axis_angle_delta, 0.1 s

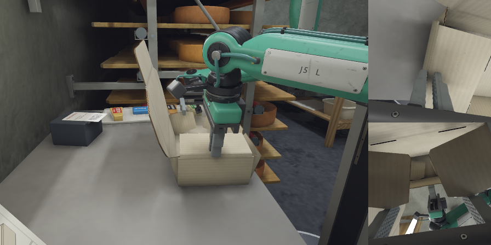R 416 -191 103, 17 96 -24, -98 18 0, 96. L 468 52 100, -1 -16 -99, -15 -97 16, 10. Base. Camera 656 484 337, -25 -90 -36, -97 26 1

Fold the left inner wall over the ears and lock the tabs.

right position: 0.1 0.0 0.0
left position: -0.1 0.3 -0.9; rotation: 0.93 0.36 -0.02 0.8; gripper: 0.9
base: 0.0 0.0 0.0
